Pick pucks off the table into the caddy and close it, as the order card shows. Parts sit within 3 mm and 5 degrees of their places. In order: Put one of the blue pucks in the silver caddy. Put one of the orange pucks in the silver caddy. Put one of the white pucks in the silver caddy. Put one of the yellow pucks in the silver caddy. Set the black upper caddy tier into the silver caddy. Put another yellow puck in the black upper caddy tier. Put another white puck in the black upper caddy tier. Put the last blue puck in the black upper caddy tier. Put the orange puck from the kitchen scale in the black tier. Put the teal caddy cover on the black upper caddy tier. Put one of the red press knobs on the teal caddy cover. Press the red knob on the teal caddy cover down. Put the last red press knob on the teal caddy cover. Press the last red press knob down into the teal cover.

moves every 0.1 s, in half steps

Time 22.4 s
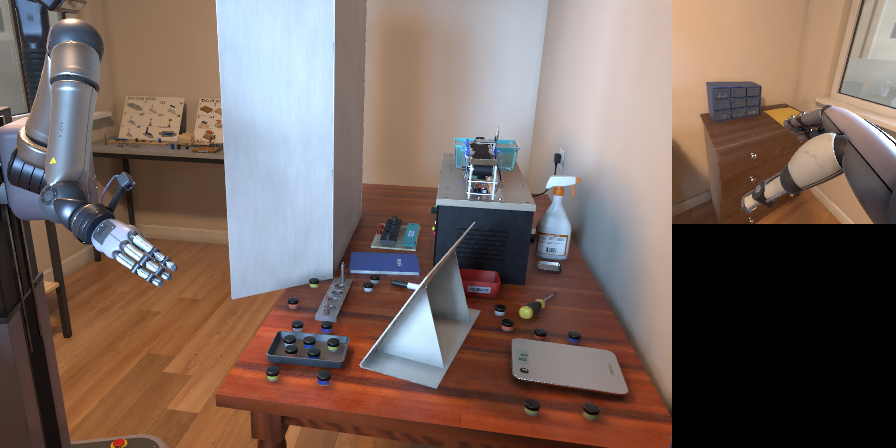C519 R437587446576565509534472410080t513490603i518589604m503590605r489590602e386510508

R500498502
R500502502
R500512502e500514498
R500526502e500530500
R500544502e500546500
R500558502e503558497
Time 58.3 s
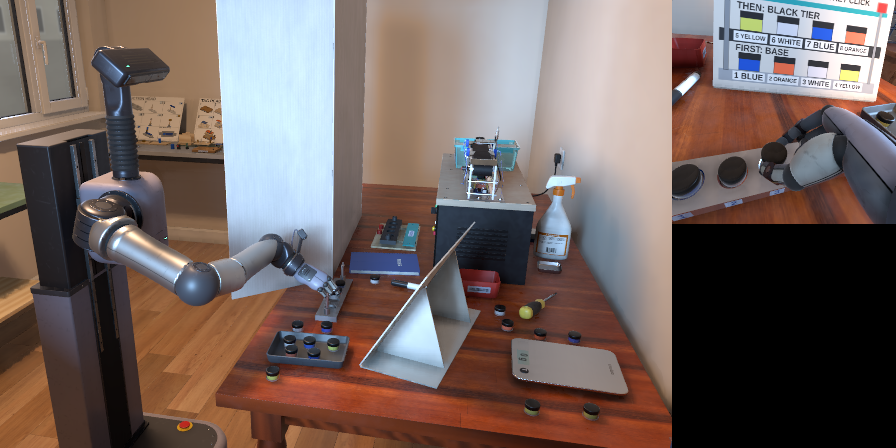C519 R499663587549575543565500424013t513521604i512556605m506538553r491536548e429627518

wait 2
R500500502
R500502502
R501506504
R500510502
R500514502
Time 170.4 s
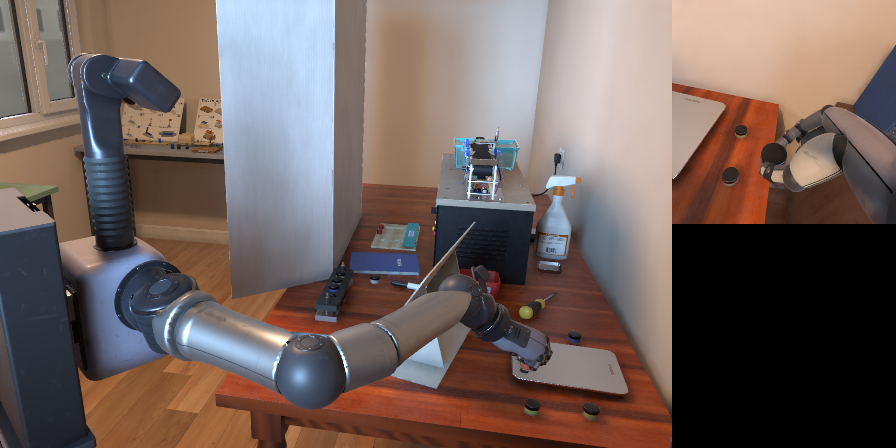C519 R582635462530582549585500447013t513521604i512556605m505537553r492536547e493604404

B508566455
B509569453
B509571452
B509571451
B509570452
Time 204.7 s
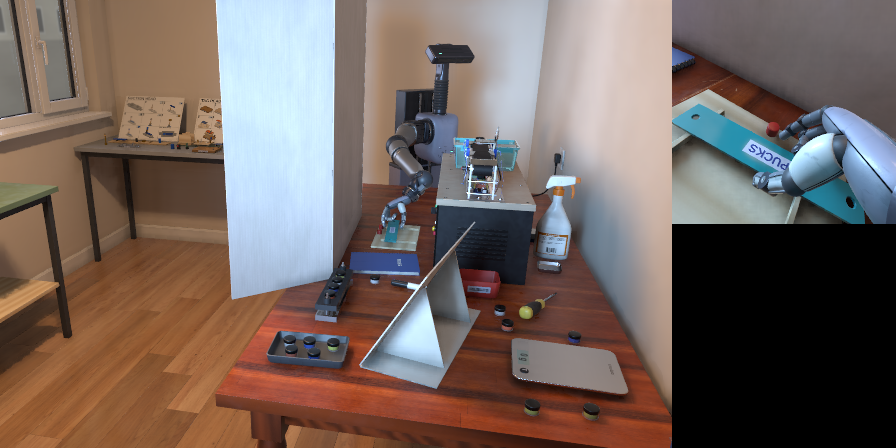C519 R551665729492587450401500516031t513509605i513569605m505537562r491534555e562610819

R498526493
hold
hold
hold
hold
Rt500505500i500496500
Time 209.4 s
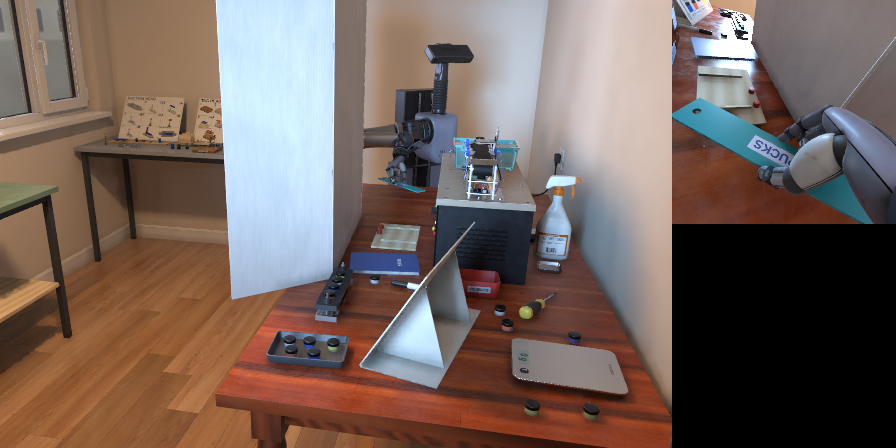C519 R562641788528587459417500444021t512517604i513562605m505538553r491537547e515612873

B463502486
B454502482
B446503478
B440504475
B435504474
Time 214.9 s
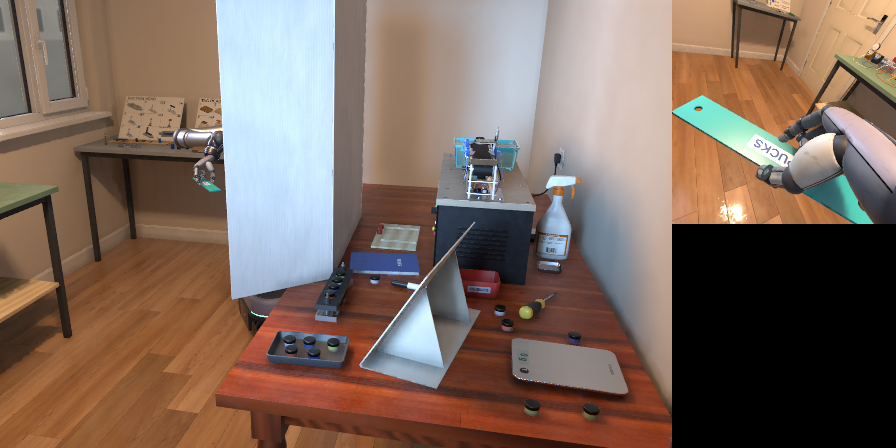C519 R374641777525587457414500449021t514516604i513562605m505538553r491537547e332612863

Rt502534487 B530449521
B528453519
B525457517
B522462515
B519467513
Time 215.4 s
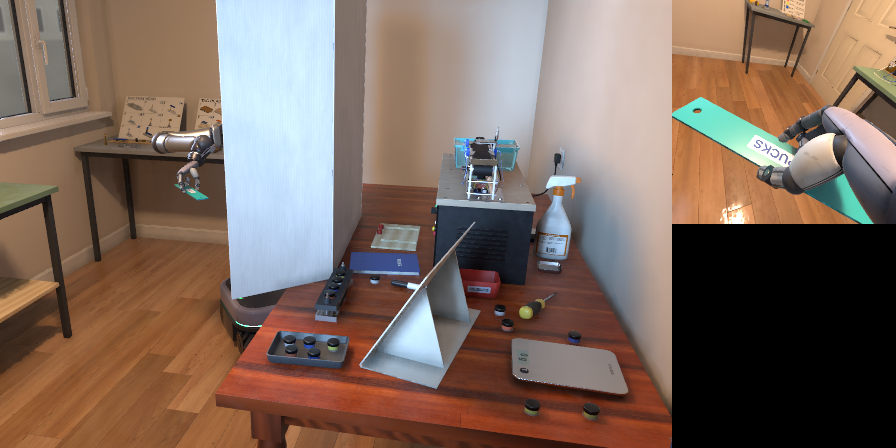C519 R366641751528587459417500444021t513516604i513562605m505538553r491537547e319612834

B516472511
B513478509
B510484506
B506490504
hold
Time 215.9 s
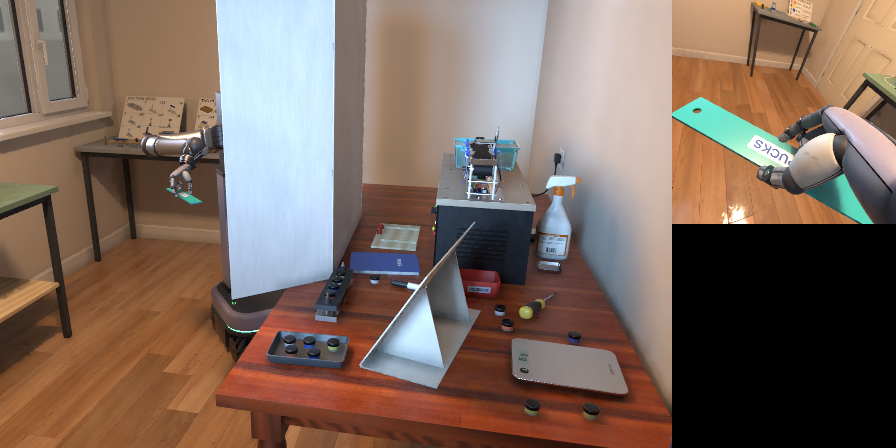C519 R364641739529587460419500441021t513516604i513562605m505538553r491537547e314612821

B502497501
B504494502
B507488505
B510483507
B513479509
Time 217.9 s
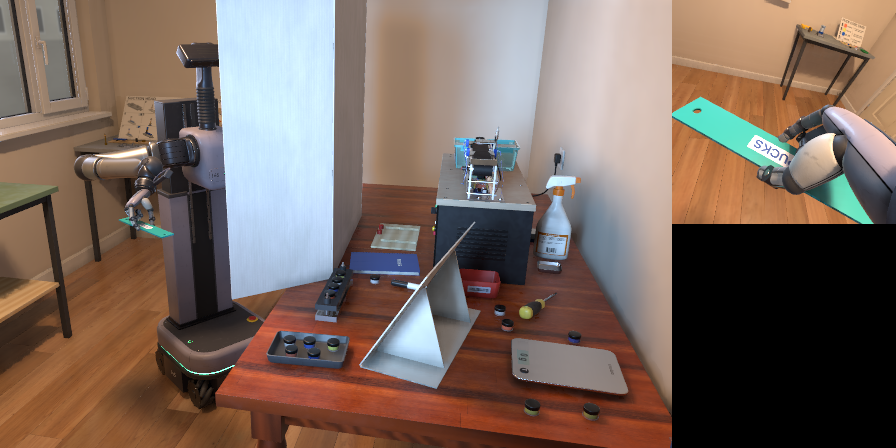C519 R358640646538587467435500424021t513516604i513562605m505538553r491537547e291612714

B542435528
B542435528
B542436527
B541437527
B540438527
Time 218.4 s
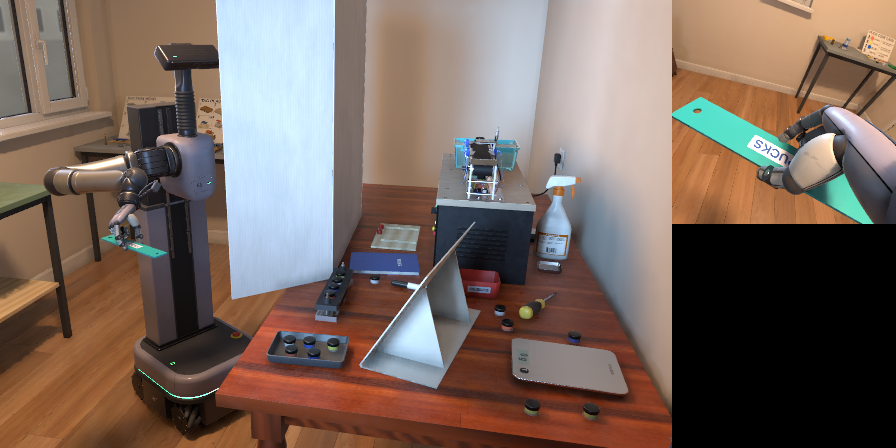C519 R363641606541587471443500418021t513516604i513562605m505538553r491537547e289612668

B540439526
B539441525
B537443524
B535445524
B533448522
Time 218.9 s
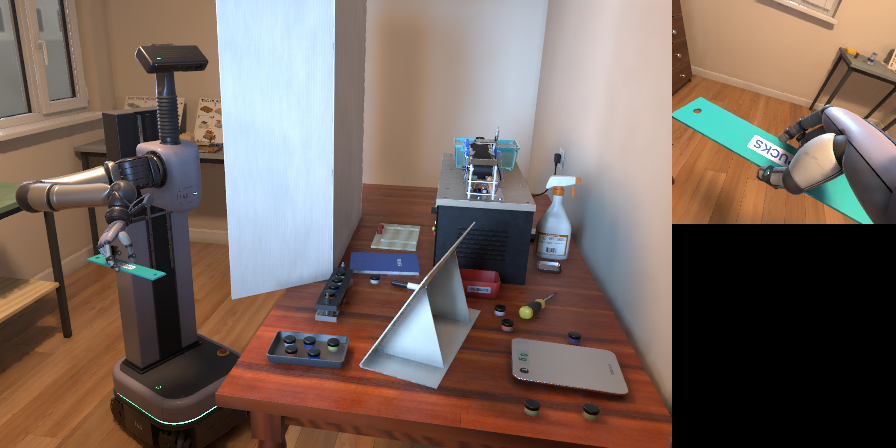C519 R371641571543587475451500413021t513516604i513562605m505538553r491537547e291612625

B531451521
B529455519
B527458518
B525462516
B522466515
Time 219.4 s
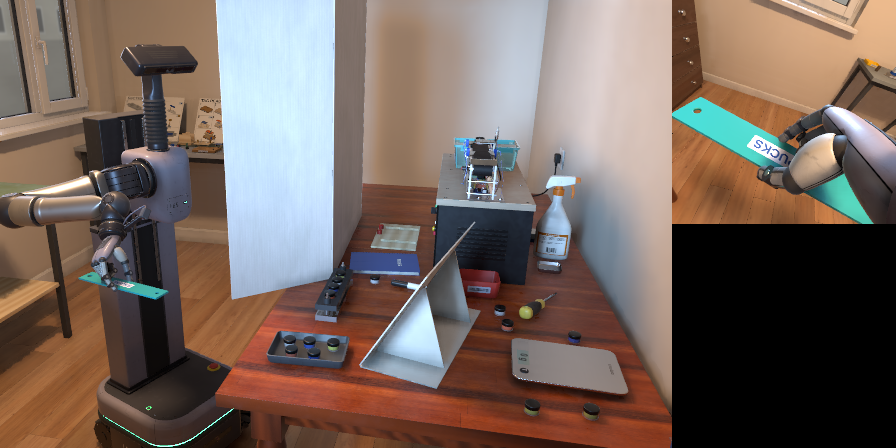C519 R378641545545587478457500410021t513516604i513562605m505538553r491537547e296612593

B519471513
B516475511
B513479508
B509484506
B506489505
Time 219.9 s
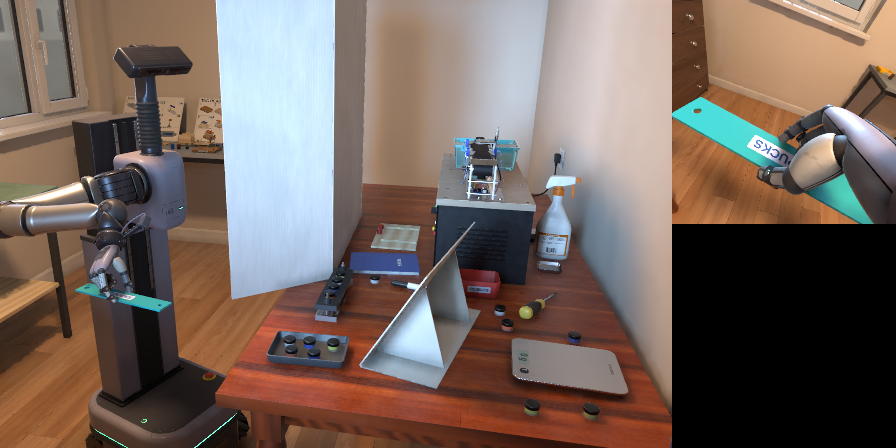C519 R383641531546587480460500408021t513516604i513562605m505538553r491537547e299612576

B504494503
B502496502
B500493507
B499486515
B499477525
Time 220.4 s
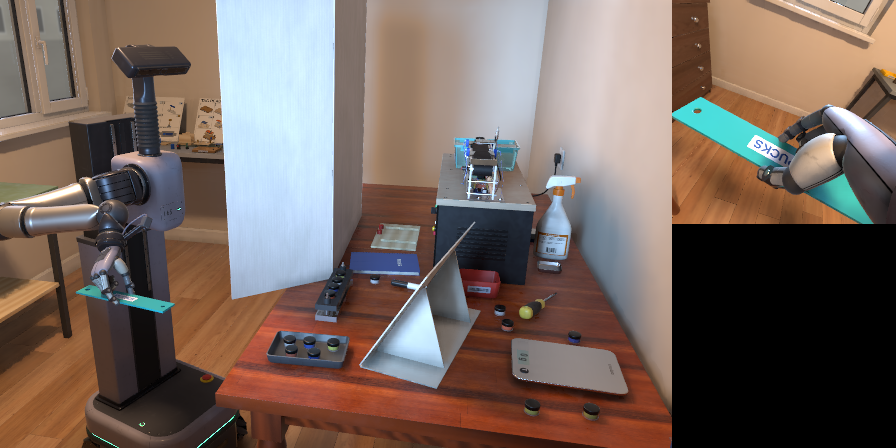C519 R386640528546587481463500407021t513516604i513562605m505538553r491537547e300612571

B499468533
B499460541
B499453549
B500447556
B500442562
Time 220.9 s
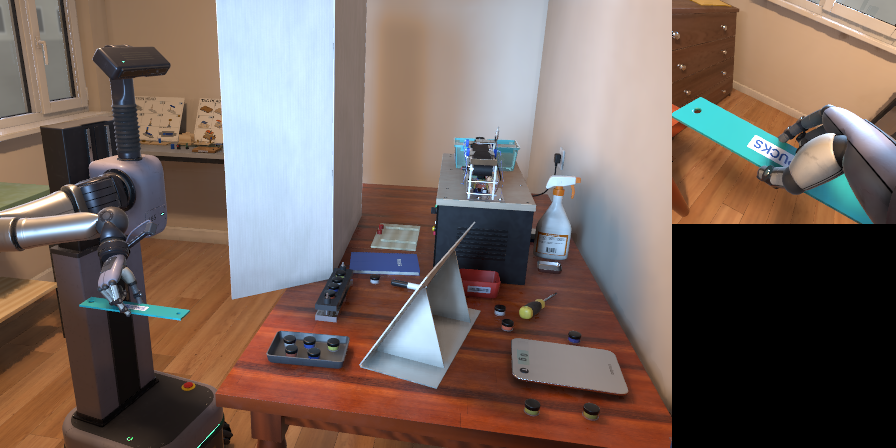C519 R396640516549587489478500403021t513516604i513562605m505538553r491537547e305612545

B501437567
B501433571
B501429574
B501427576
B501426578
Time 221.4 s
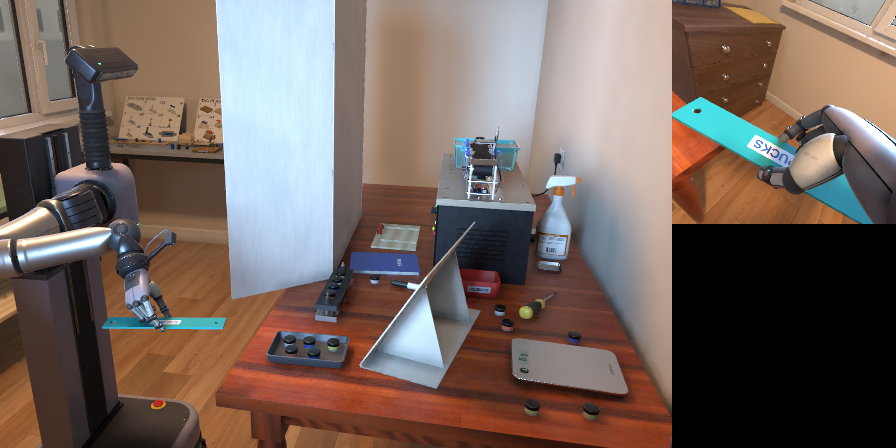C519 R418640500550587502504500400021t513516604i513562605m505538553r491537547e322612505

B502427578
B502428577
B501429574
B501432571
B501436567
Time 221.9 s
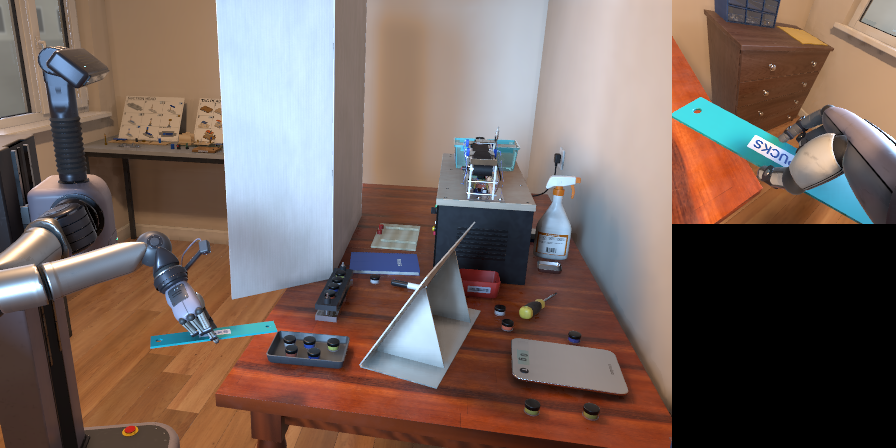C519 R444640490548587515531500405021t513516604i513562605m505538553r491537547e351612469

B500441563
B500447557
B500453550
B499460542
B499468534
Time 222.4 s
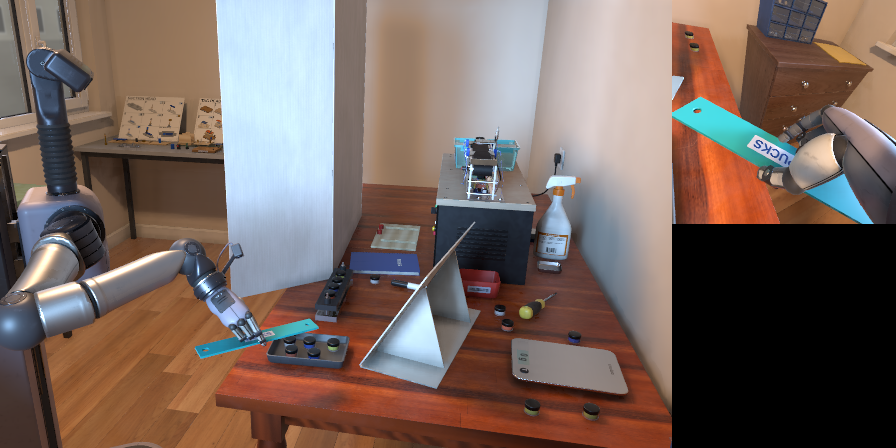C519 R465641488544587524549500413021t513516604i513562605m505538553r491537547e378612449

B499476525
B500484517
B500493508
hold
hold
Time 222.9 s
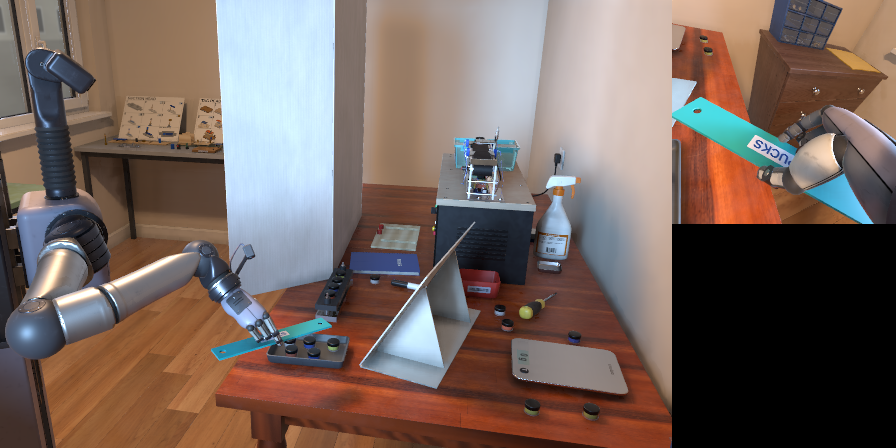C519 R471641489542587527554500416021t513516604i513562605m505538553r491537547e386612444

hold
hold
hold
hold
R505498505504508501500
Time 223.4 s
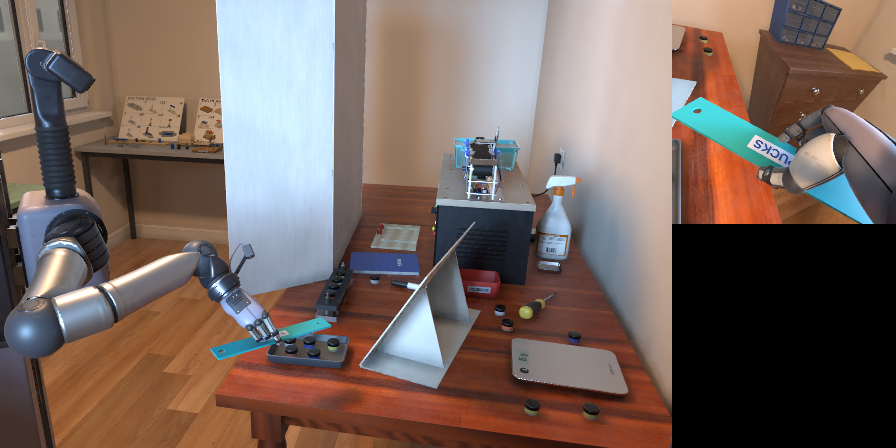C519 R470640489542587527554500416021t513516604i513562605m505538553r491537547e385612444

R509496506505518503500
R512496511509532506500
R513496514512540509500
R511498515512546509500
R510498517512548509500
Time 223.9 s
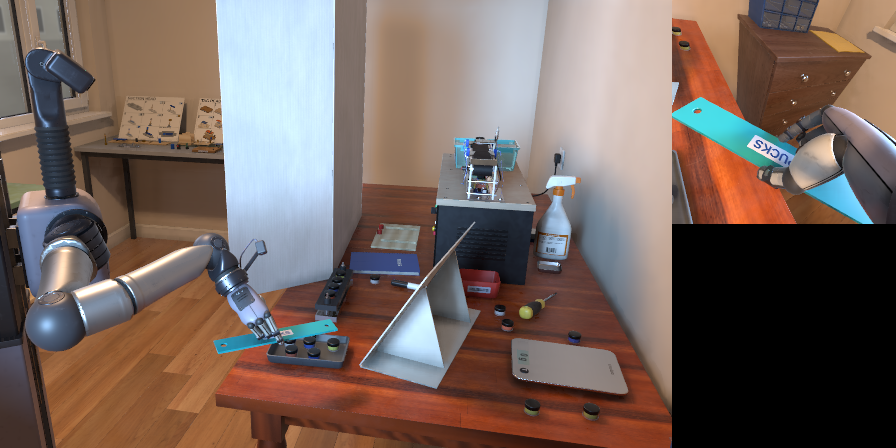C519 R472640490544587524536507407021t513516604i513562605m505538553r491537547e394610447

R508498516512550509500
R508498516510550509500
R506498516510550511500
R506498516508550510500
R504496516508550510500
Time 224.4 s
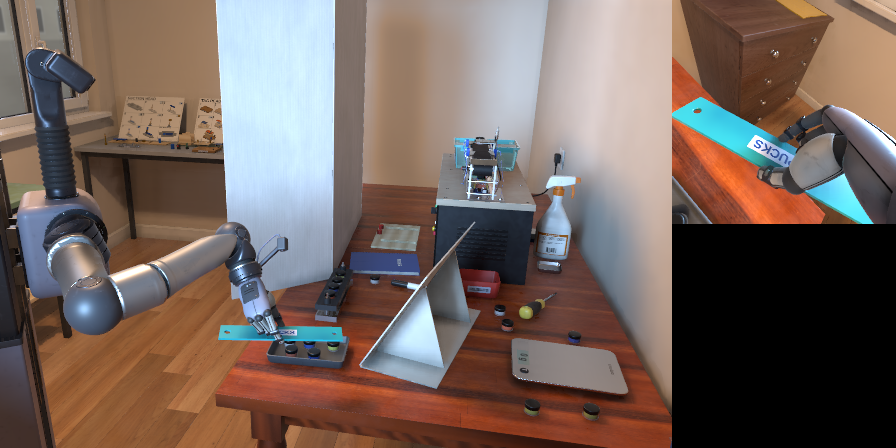C519 R474640493545588516503516401021t513516604i513562605m505538553r491537547e407606452

R504496516506552510500
R503496513506552510500
R502498515504552509500
R501500513503550511500e544468540
R501498513501550511500e540460539
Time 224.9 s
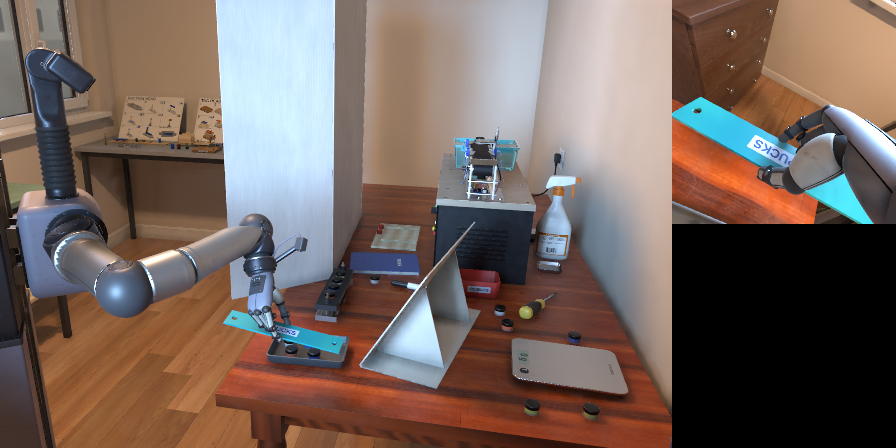C519 R475641495542591504469519407021t513516604i513562605m505538553r491537547e416602459

R500496510502550509500e531452534
R498494510500552508500e528452536
R496496509500552508500e528456538
R496496509500552508500e526462537
R494496509500552508500e524464537
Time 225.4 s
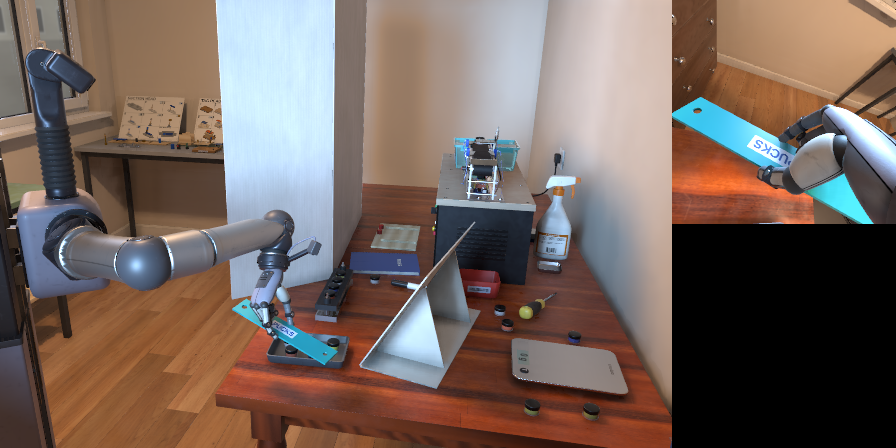C519 R475640496535593491438516423021t513516604i513562605m505538553r491537547e422593466

R494496509498552508500e522468536
R492498506498552508500e520470536
R490498506496552509500e519476533
R488498505496552509500e515478531
R488496505496552509500e514482528
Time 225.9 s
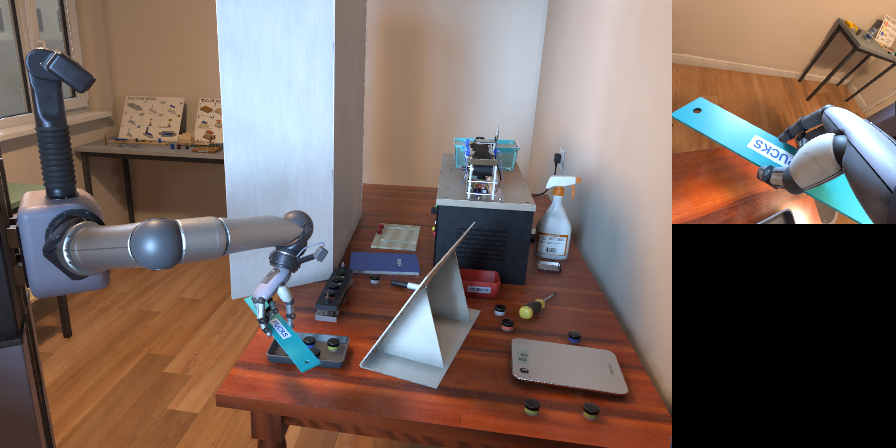C519 R473640497525595479415511449021t513516604i513562605m505538553r491537547e426587473

R486498505496552507500e512484526
R486498505494550507500e511488523
R484498504494550507500e509484523
R483498502494550507500e507480522
R481496502494552507500e503478519
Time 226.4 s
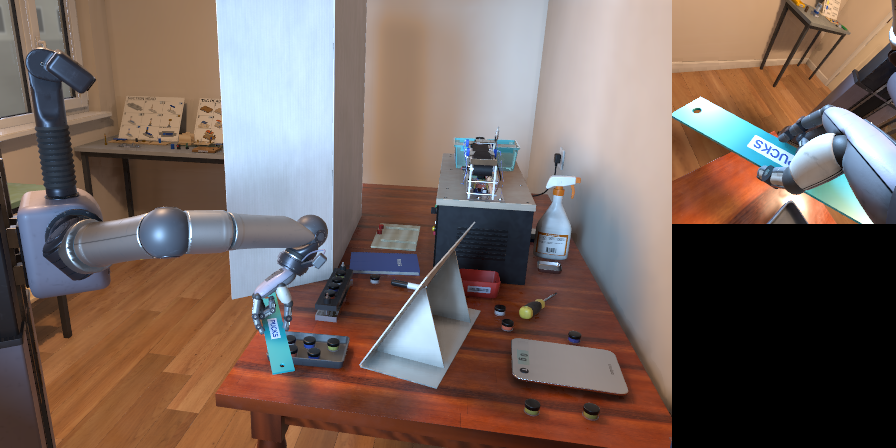C519 R470640497511595470402505480021t513516604i513562605m505538553r491537547e428584478

R481498502492552506500e502480519
R479498501492552506500e501482515
R480498499492550506500e499484512
R478498499492550506500e497490503
R478498499492550506500
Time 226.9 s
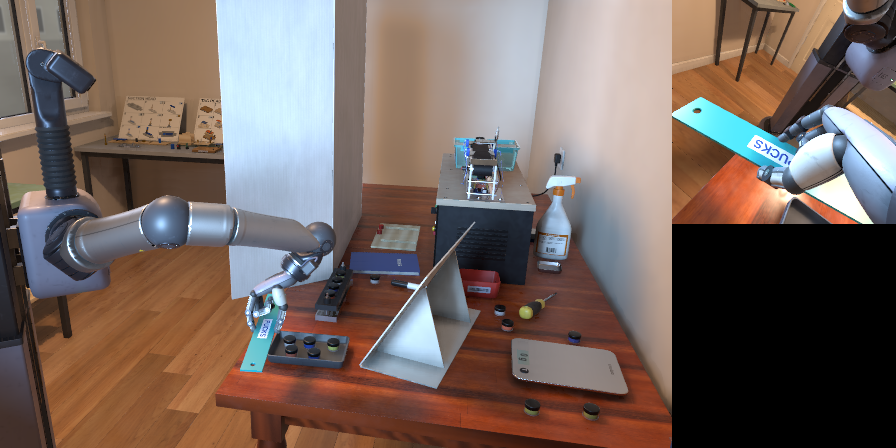C519 R466640497496593464401501514021t513516604i513562605m505538553r491537547e428581481

R476498498492552506500
R474498496492552506500
R472498495490552506500
R472498495490552506500
R470498495490552506500
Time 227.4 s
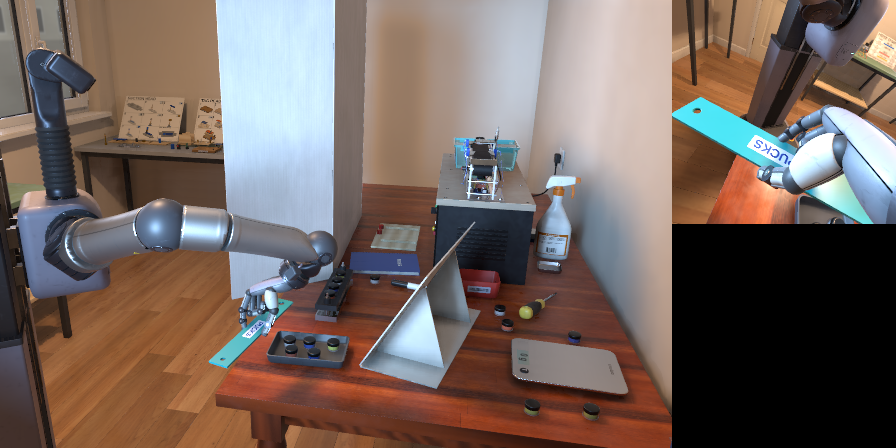C519 R461640496479591463412499547021t513516604i513562605m505538553r491537547e427582477

R470500495492552506500
R470500495492550506500
R470500495492550506500
R474498496493544504500
R478498497493538504500
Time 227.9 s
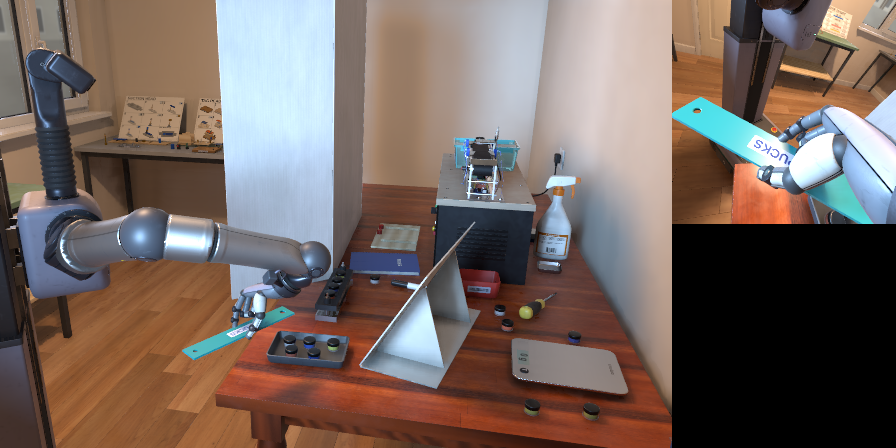C519 R455640495464588468432499573021t513516604i513562605m505538553r491537547e422583470

R484498498
R492498500498514501500
hold
R498498501
hold
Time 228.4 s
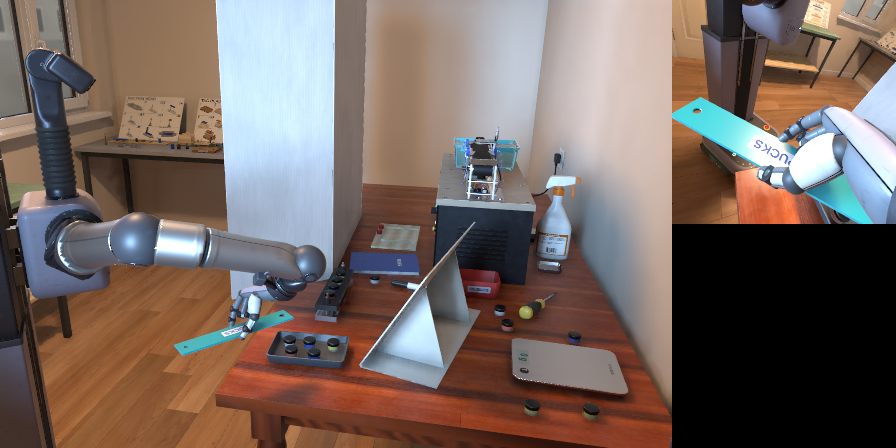C519 R453640494460587470441500580021t513516604i513562605m505538553r491537547e420584467

hold
hold
B502498507
B507495518
B512492531
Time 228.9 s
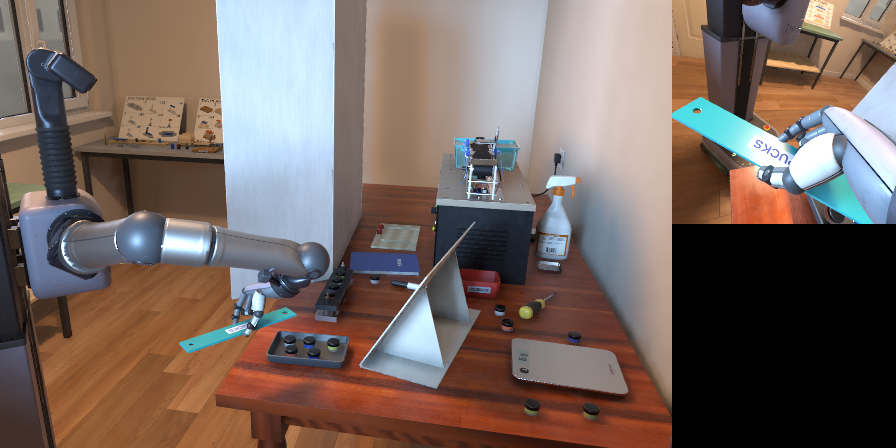C519 R456640497461587469438500578021t513516604i513562605m505538553r491537547e423584469

B516489543
B520486554
B524484563
B527483571
B529482576
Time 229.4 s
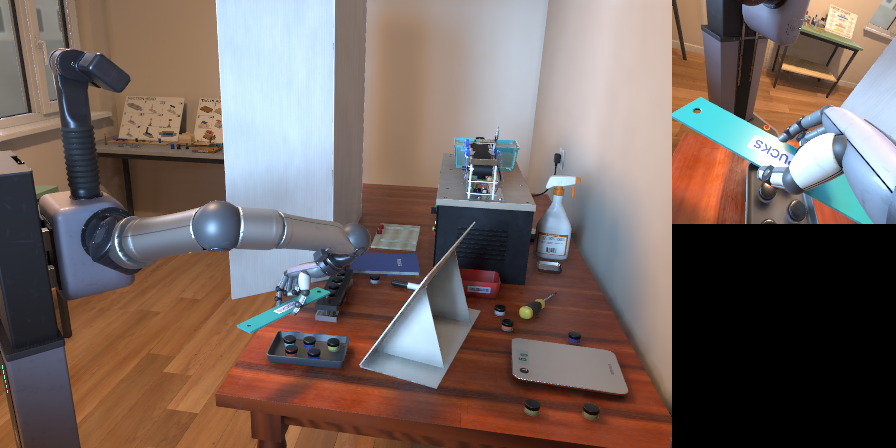C519 R478640523469587461422500563021t513516604i513562605m505538553r491537547e449584485

B531481579
B531480579
B530481578
B528482574
B525484567
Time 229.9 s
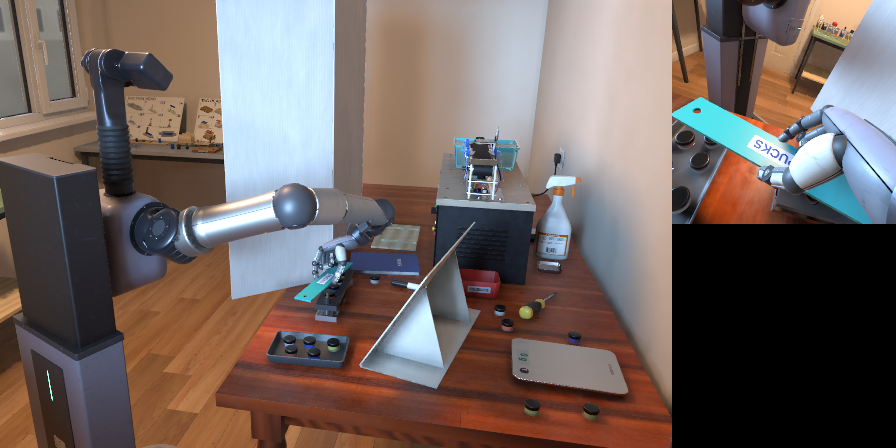C519 R496640561480586454408500539021t513516604i513562605m505538553r491537547e479584517

B522486559
B518488549
B514490538
B509493525
B505497512
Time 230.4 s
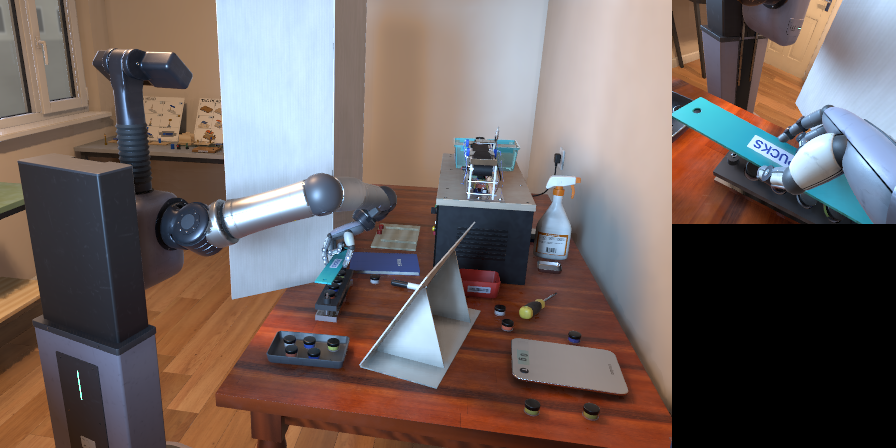C519 R501640582487586451403500525021t513516604i513562605m505538553r491537547e492584539

hold
hold
hold
hold
hold
